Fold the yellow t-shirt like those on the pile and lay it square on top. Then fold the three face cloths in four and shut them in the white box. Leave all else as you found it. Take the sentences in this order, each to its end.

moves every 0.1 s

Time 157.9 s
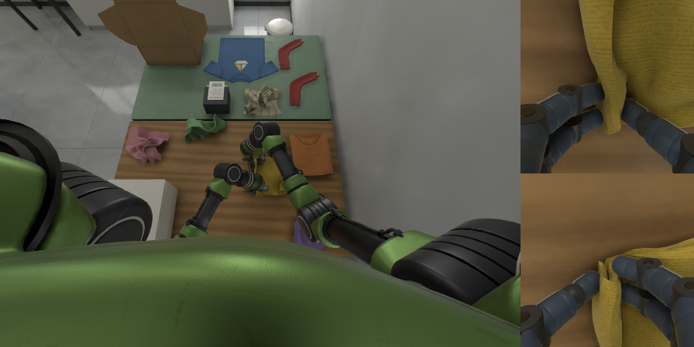C569 R497714349511599497599489502007t500489646i512512647m488513647e545648274 L498714316510599506599491495008t500516645i512491647m488491648e439651236

Rt500533478i500474486m500474487 Li500507499m500508499
Rt500531480i500475487m500475488 Li500505499m500508499
Lt500493498i500507497m500508497
Lt500481492i500517492m500516491
Lt500470484i500525486m500524485
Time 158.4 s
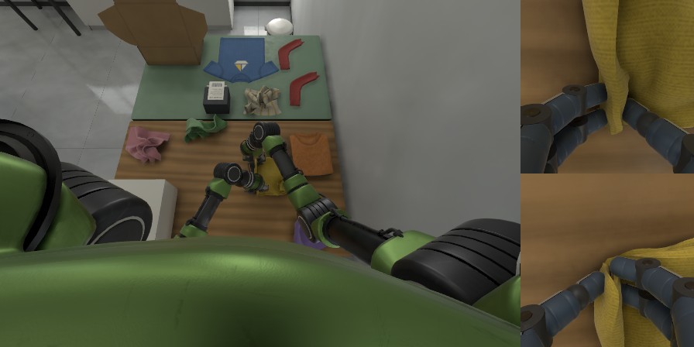C569 R497714349511599497599489502003t500492645i512511646m488512646e545648274 L499714316510599506599491495004t500516645i512494647m488495647e439651236

Lt500468482i500526485m500526484
Lt500470483
Lm500525485
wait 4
R501500499500500501500 L501500499500500501500
R502497499499499501500 L501497499
R503491499499499502500 L503491499501501502500
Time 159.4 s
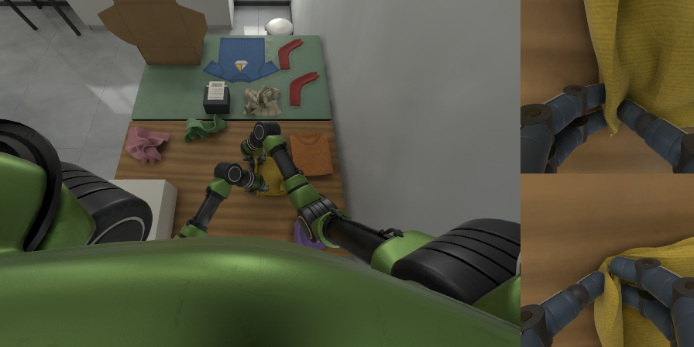C569 R497713349511599496599489503002t500492645i512511646m488512646e545648274 L499713316509599506600492495003t500515644i512494647m488495647e439651236

R504484500498499502500 L504484499502503503500
R506476500498498503500 L506476498503504504500
R508470500497498503500 L507470498503505504500
R509467500497498503500 L508468499503505505500
